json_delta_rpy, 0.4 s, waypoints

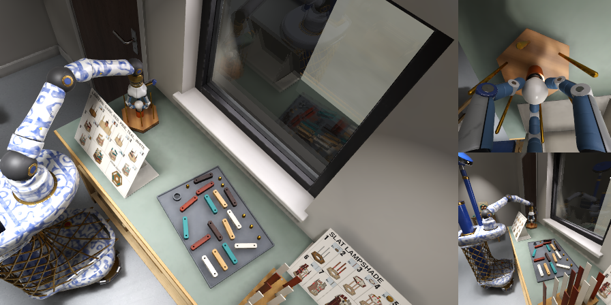R 645 135 112, 0 1 -100, -62 -78 -1, 38, tips 0 -26 146, 23 14 146, -24 14 146. Base. Camera 64 -828 1423, 47 30 -83, 71 -69 15

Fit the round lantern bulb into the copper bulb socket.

{"arm": {"position": {"x": 0.6, "y": 0.9, "z": -1.4}, "rotation": {"roll": 0.0, "pitch": 0.0, "yaw": -17.0}, "grip": 0.17, "thumb": {"thumb_x": 0.0, "thumb_y": 12.1, "thumb_z": -5.1}, "index": {"index_x": -14.3, "index_y": -9.0, "index_z": -6.1}, "middle": {"middle_x": 16.7, "middle_y": -10.4, "middle_z": -8.0}}, "base": {"forward": -0.1, "left": 0.0, "turn_left": 0.0}}
